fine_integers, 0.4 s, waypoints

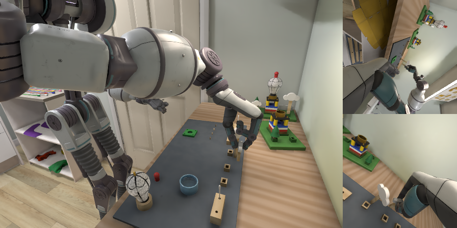R 695 -206 108, -2 -17 -98, 99 -14 1, 0, tips 21 44 153, 24 72 154, 9 54 80. L 319 127 147, 30 -72 62, -69 29 66, 119, tips 21 14 152, 30 -130 154, 6 -130 154. Base. Camera 632 -689 415, -26 88 -40, 96 25 -7
69526,-20561,10825,22741,19796,-1944,0,2122,4426,15259,2430,7215,15442,900,5355,8050,31869,12699,14668,9251,-806,8824,11900,2149,1371,15188,2990,-12965,15358,581,-13014,15448,0,0,0

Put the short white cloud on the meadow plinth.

75563,-14852,13974,22049,20451,-1682,0,2201,4958,15154,2490,6715,15318,899,5462,7893,31858,12725,14590,9253,-793,8818,11900,2152,1355,15194,2992,-12968,15357,582,-13018,15446,-9,-8,-2
